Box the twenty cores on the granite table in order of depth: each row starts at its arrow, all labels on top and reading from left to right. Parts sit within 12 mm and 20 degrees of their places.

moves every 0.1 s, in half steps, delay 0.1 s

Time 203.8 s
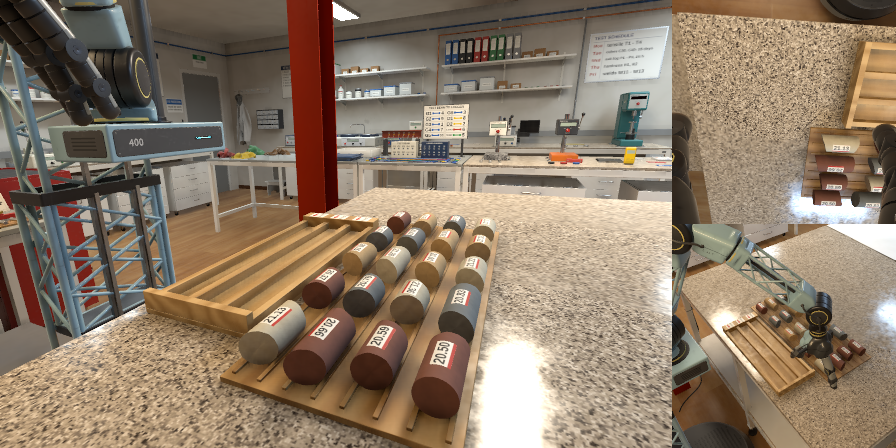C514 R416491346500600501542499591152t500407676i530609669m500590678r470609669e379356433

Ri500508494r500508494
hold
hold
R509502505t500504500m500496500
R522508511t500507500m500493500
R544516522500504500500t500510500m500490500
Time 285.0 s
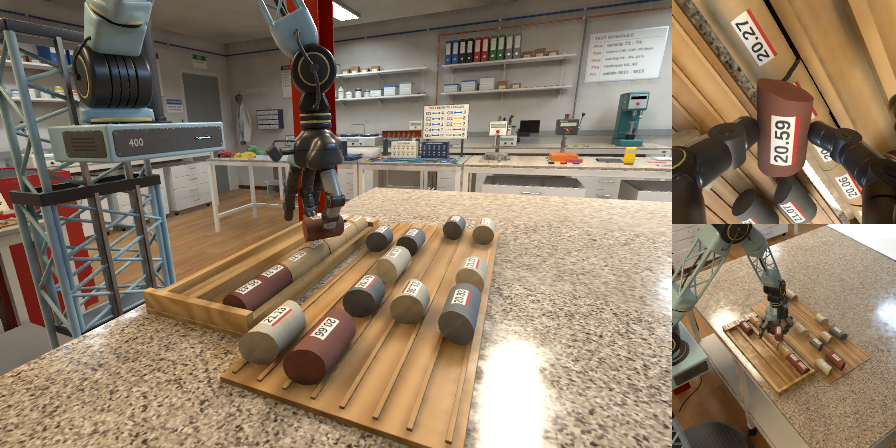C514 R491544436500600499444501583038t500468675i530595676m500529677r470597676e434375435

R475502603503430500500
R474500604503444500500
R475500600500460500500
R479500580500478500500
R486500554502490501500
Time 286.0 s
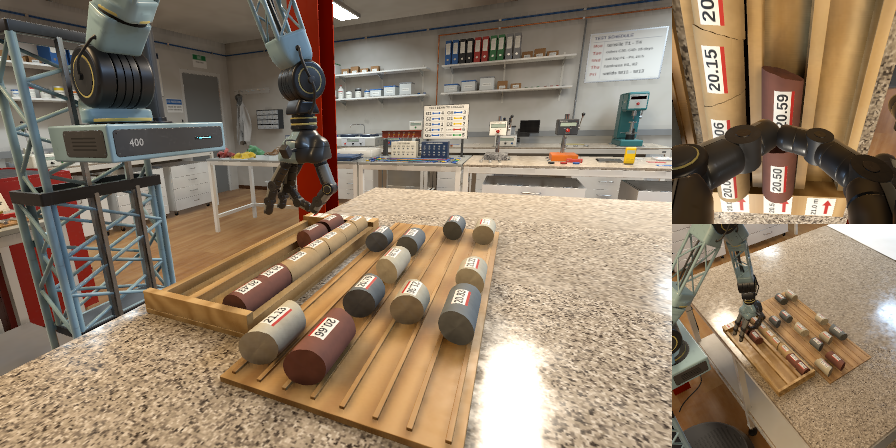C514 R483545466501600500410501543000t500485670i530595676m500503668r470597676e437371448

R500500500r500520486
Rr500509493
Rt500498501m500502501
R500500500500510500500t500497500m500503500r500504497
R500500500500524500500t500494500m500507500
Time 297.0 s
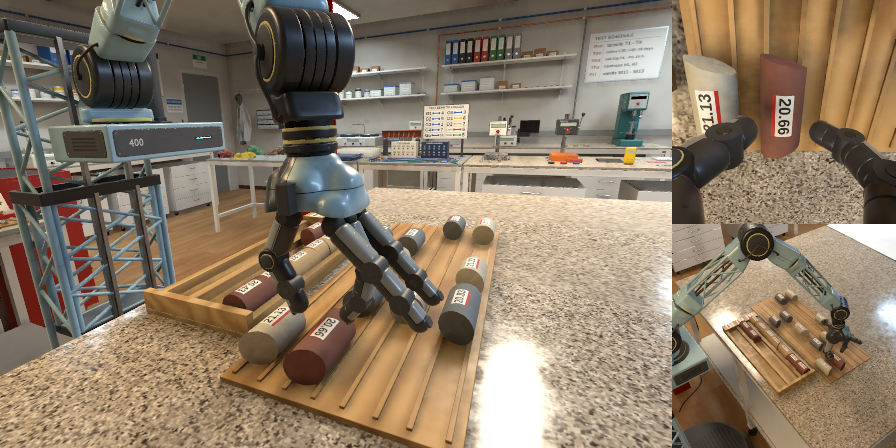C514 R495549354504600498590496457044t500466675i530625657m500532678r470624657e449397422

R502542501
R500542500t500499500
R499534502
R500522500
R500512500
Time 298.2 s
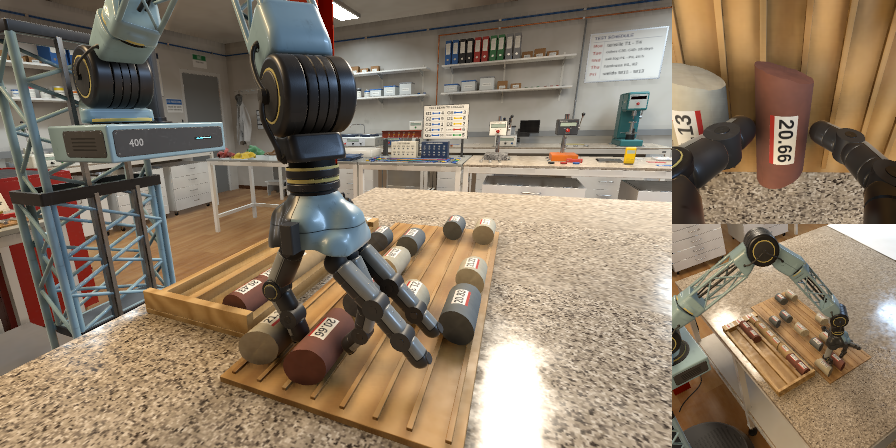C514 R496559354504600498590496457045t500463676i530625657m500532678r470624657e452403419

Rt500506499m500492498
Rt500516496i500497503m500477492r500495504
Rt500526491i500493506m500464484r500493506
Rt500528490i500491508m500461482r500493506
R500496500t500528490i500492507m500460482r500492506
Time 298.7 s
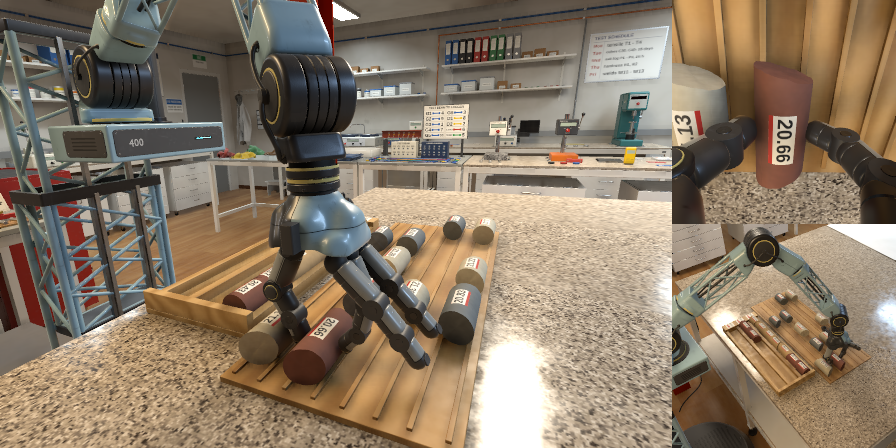C514 R496559354504600498590496457039t500466676i530622659m500528678r470621660e452403419

R500486500t500527491i500492506r500492506
R499468502i500492505r500492506
R499446504i500494504r500492505
R495430522i500493504r500492505
R490424549i500492505r500493504
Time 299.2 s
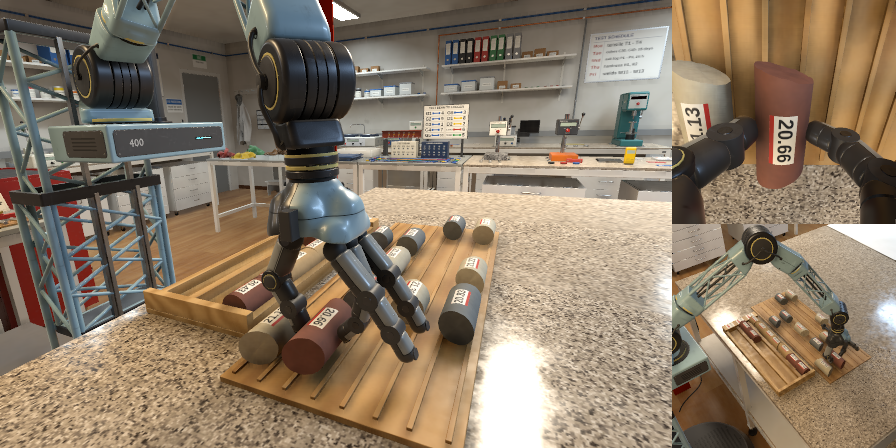C514 R495554354504600498590496457038t500466675i530609669m500528678r470610669e450400421

R481436581r500493504
R477460601i500494503r500494503
R475484610
R475496610r500496502
R473500611501498498500i500497501r500496502e491462553
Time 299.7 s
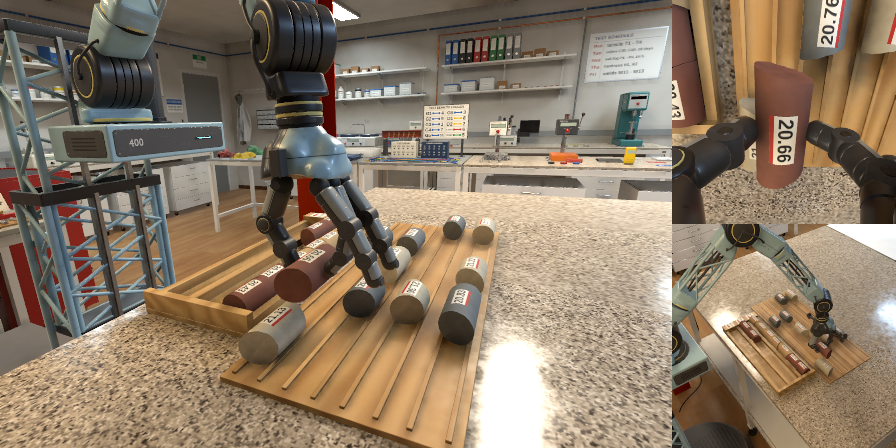C514 R491542374504600497590495457038t500466675i530600674m500528678r470600674e445383435

R475502613e491464553
R473502614i500496501
R475502613
R475502613500500500500
R475502613
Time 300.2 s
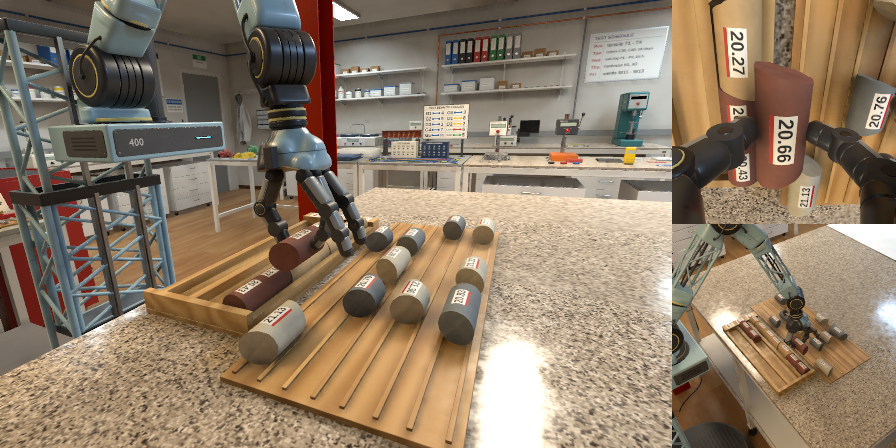C514 R484543403505600497590494457038t500466675i530595676m500528678r470596676e442374448

R475502613501500498500
R475502613
R473502608
R476500605
R480500588500500500500
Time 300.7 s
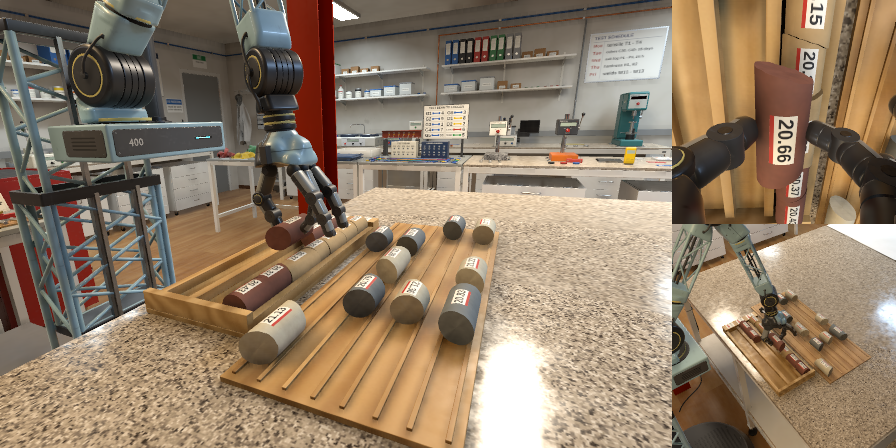C514 R477544432506600497590493457038t500466675i530595676m500528678r470596676e439368461

R485500564
R490500536
hold
hold
hold
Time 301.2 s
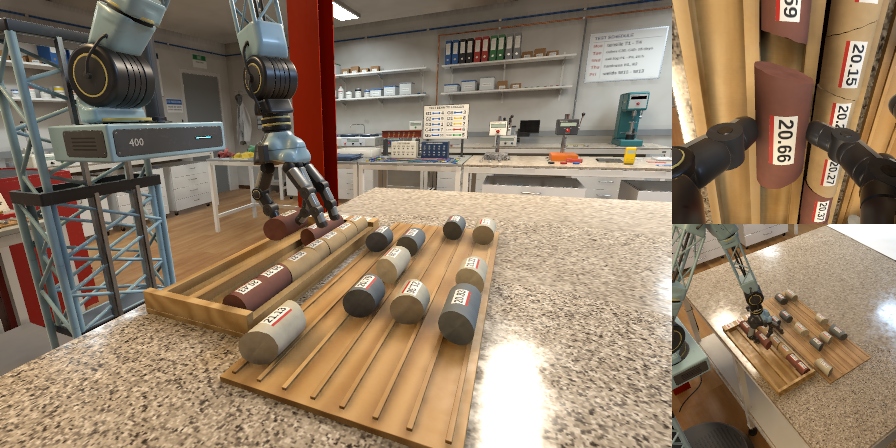C514 R474545446506600497590493457038t500466675i530595676m500528678r470596676e439366468

hold
R503510508
R507524514
R510538516
R510542516
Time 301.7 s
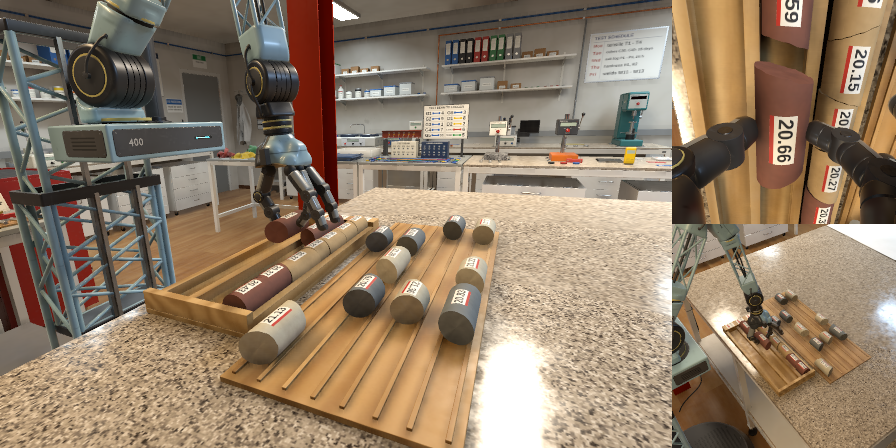C514 R474547447506600497590493457038t500466675i530595676m500528678r470596676e441368468

R507540516
R505534512
R503526508
R503516505
R500506503
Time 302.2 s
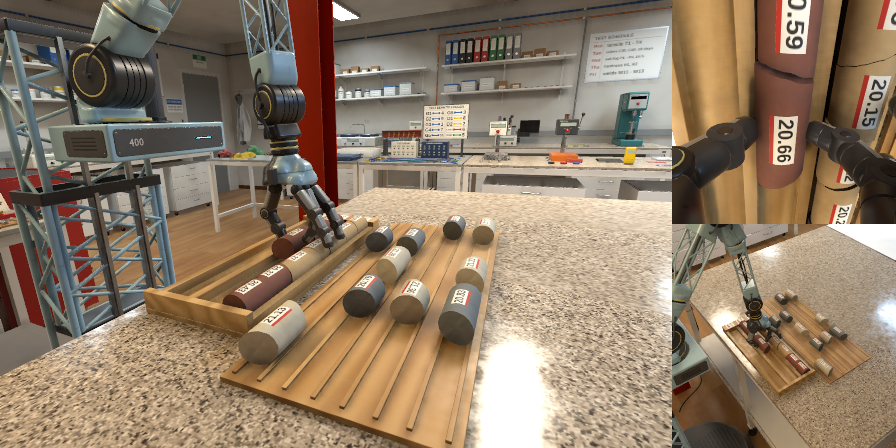C514 R476558451506600497590493457038t500466675i530595676m500528678r470596676e450376464

hold
R499498502
hold
hold
hold
R500500500t500514496m500479493
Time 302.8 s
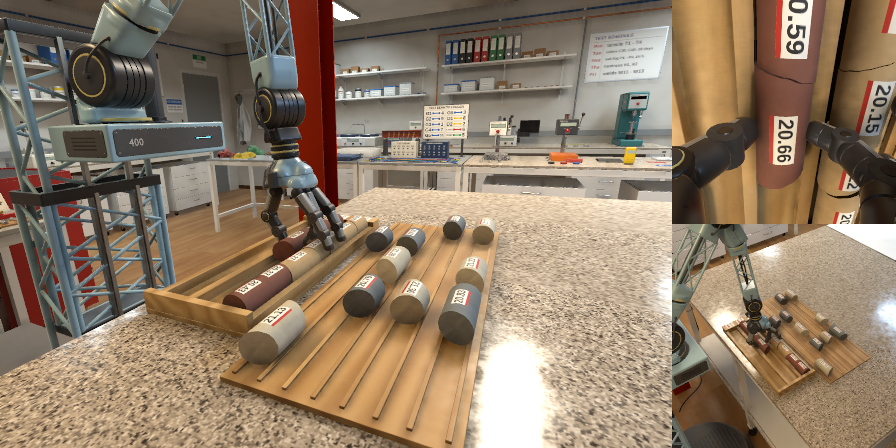C514 R476559451506600497590493457038t500466675i530596675m500528678r470596676e451377463

Rt500501500i500500501m500499500
Rt500499500i500499500m500501500
Ri500499500
Rt500499500i500500499
Rt500499500i500502499m500500499r500502499
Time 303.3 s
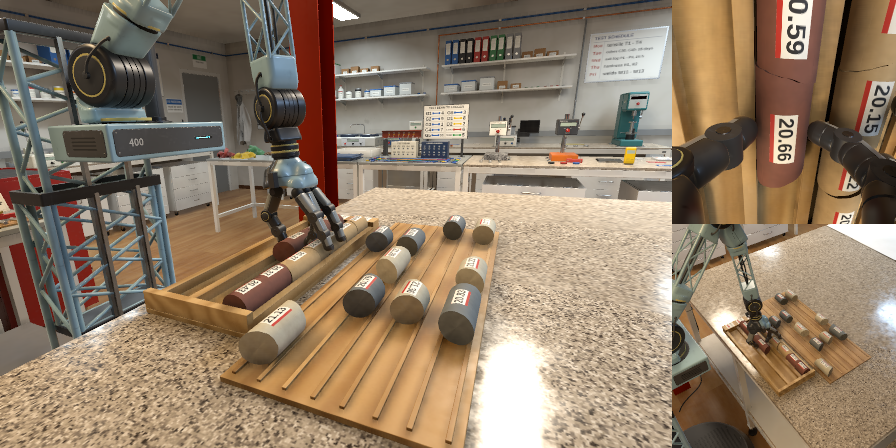C514 R476559451506600497590493457042t500465675i530596675m500531678r470596676e451377463

R500492500
R500478500t500499500
R504456493
R510436479t500501500i500510495m500502500r500511494
R522436456i500517490r500517490
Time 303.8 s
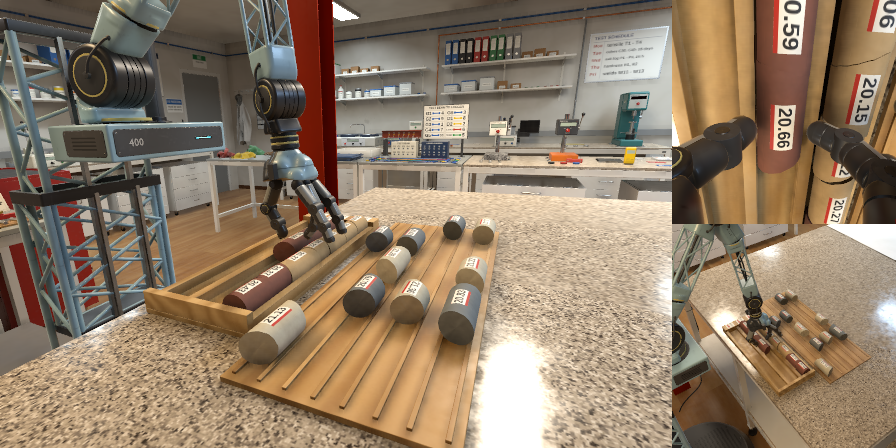C514 R477553450506600497590493457043t500464675i530598674m500530678r470598675e448373466

R537458429i500516490r500520487
R547482408i500513491r500515489
R550498401500500503500i500509494r500511491e525526471
R551504404i500507495r500507494
R552508405i500506496r500505496
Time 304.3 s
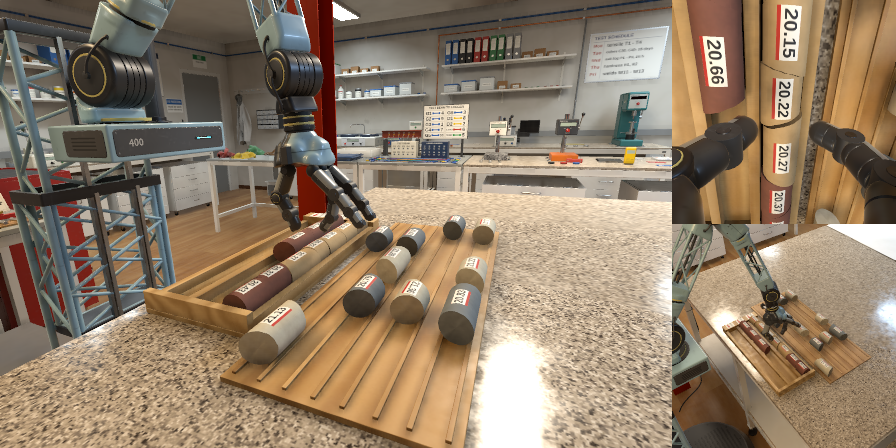C514 R487545431505600498590494457044t500465675i530619661m500532678r470621660e444371464

R552508402499500502500i500504497
R549508403500500503500
R549508405i500501499
R549508405
R549508405
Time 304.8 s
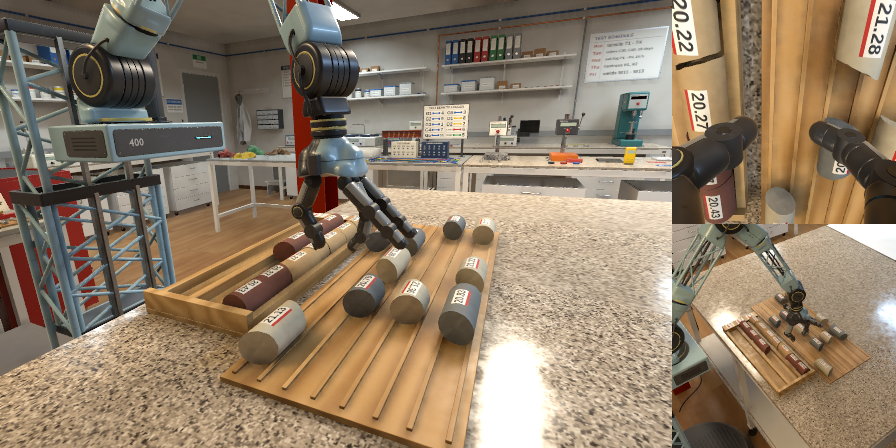C514 R501547406503600498590496457044t500465675i530624658m500532678r470625657e452381454

R547508411i500502498
R538508428500500500500
R527504450
R515502470
hold
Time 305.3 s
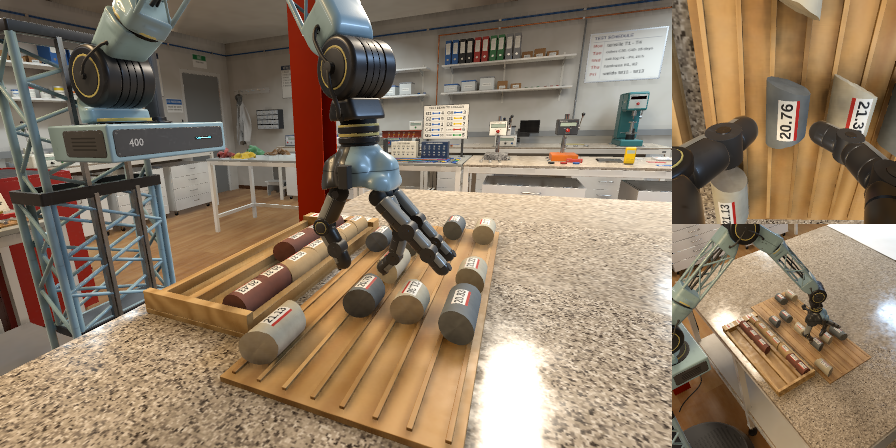C514 R511549388503600499590497457044t500465675i530623659m500532678r470625657e458391443

R501500498
hold
hold
R500514500t500499500m500502500
R500528500
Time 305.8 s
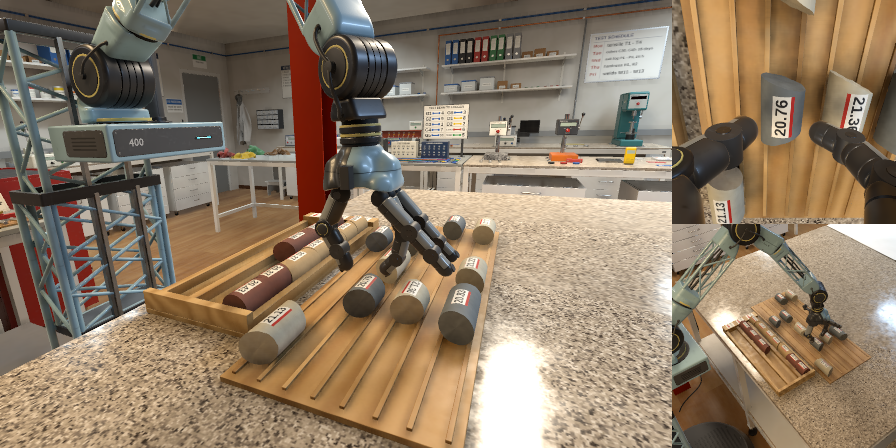C514 R511549387503600498590496457044t500465675i530623659m500532678r470625657e458392443

R500542500
R500542500
R499534502
R499524502
hold
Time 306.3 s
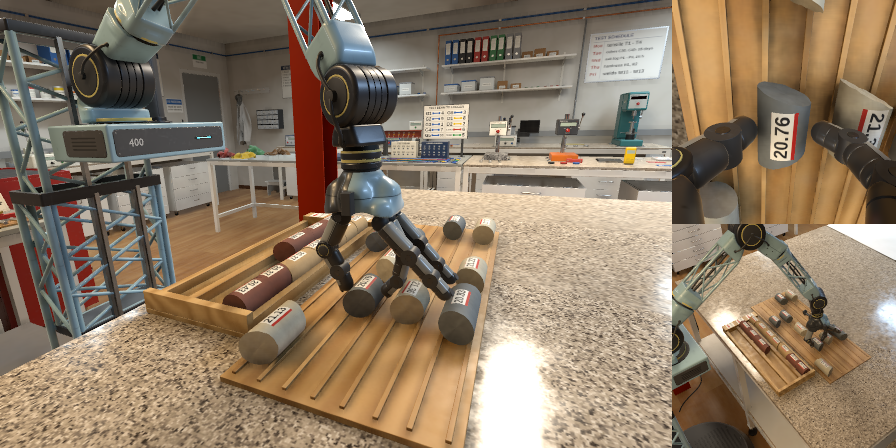C514 R511559387503600498590497457046t500464675i530623659m500534678r470625657e461397440

hold
R498500499
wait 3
Rt500503500i500502498m500497500
Rt500504500m500494500
Rm500491500
Rt500500501m500500501
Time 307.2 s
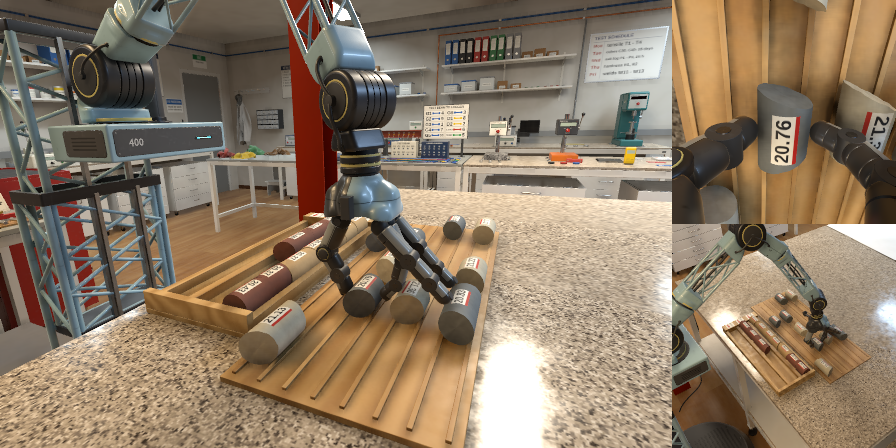C514 R511559387503600498590496457043t500466675i530622659m500532678r470625657e461398439

Rt500509498i500501499m500486496r500498502
Rt500520494i500498502m500472489r500494505
Rt500527490i500494505m500461483r500491507
R500500500i500492506m500463484r500492507
R500496500t500527490i500491507m500461483r500492506
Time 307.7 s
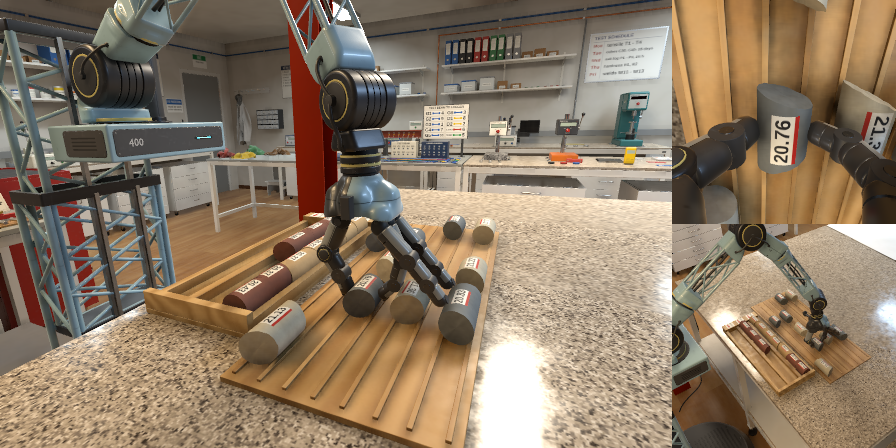C514 R511559387503600498590496457038t500468675i530618663m500530677r470618663e461398439

R500488500i500493505r500492506
R500470500i500493505r500492505e493482515
R497448503i500496502r500492505e485466524
R484432515500508500500i500497502r500493504e474450533
R463428534500520500500r500492504e465436547
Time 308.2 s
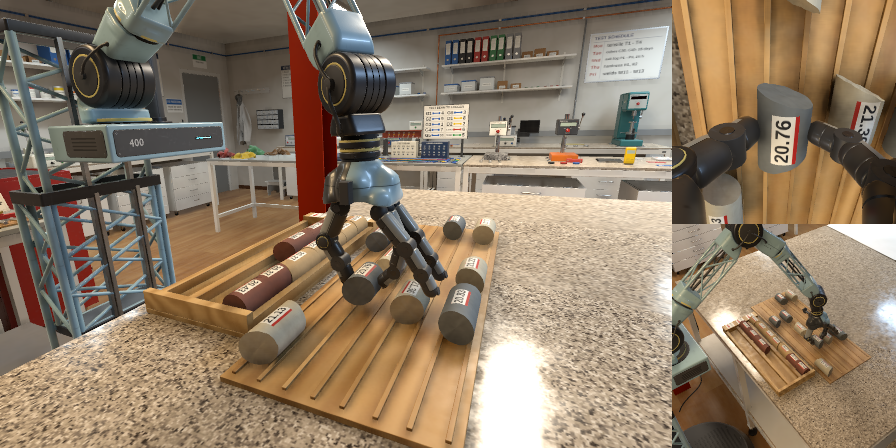C514 R511552388503600498590496457038t500468675i530607671m500530677r470607670e460395442

R447442547500540500500i500496502e471440559
R444464550500566500500i500497502r500494503e488456566
R450486544502586501500r500494503e505478568
R456496539503594503500i500497501
R460500534503596503500i500499500
